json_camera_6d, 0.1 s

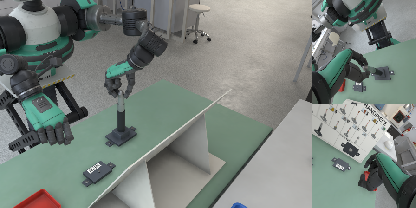R -254 97 742, 0 82 57, 77 37 -53, 11, tips 17 28 106, 17 66 107, 7 44 74, -10 40 66, -21 40 59. L -114 -33 906, -6 84 54, 95 22 -23, 17, tips 17 -28 124, 24 -60 126, 6 -61 125, -10 -43 56, -22 -42 51. Base. Camera 656, 6 -83 -55
{"right": {"position": [-0.254, 0.097, 0.742], "rotation": [0.643, -0.439, 0.627, 0.766, 0.369, -0.527], "gripper": 0.011, "thumb": [0.017, 0.028, 0.106], "index": [0.017, 0.066, 0.107], "middle": [0.007, 0.044, 0.074], "ring": [-0.010, 0.040, 0.066], "little": [-0.021, 0.040, 0.059]}, "left": {"position": [-0.114, -0.033, 0.906], "rotation": [0.315, -0.493, 0.811, 0.947, 0.220, -0.234], "gripper": 0.017, "thumb": [0.017, -0.028, 0.124], "index": [0.024, -0.060, 0.126], "middle": [0.006, -0.061, 0.125], "ring": [-0.010, -0.043, 0.056], "little": [-0.022, -0.042, 0.051]}, "base": [0.000, 0.000, 0.000]}

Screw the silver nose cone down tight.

{"right": {"position": [-0.253, 0.096, 0.743], "rotation": [0.643, -0.439, 0.628, 0.766, 0.368, -0.527], "gripper": 0.011, "thumb": [0.017, 0.029, 0.106], "index": [0.017, 0.066, 0.107], "middle": [0.007, 0.044, 0.074], "ring": [-0.010, 0.040, 0.066], "little": [-0.021, 0.040, 0.059]}, "left": {"position": [-0.113, -0.034, 0.906], "rotation": [-0.158, -0.540, 0.827, 0.985, -0.031, 0.168], "gripper": 0.020, "thumb": [0.016, -0.027, 0.124], "index": [0.024, -0.061, 0.126], "middle": [0.006, -0.064, 0.125], "ring": [-0.010, -0.044, 0.055], "little": [-0.022, -0.042, 0.051]}, "base": [0.000, 0.000, 0.000]}
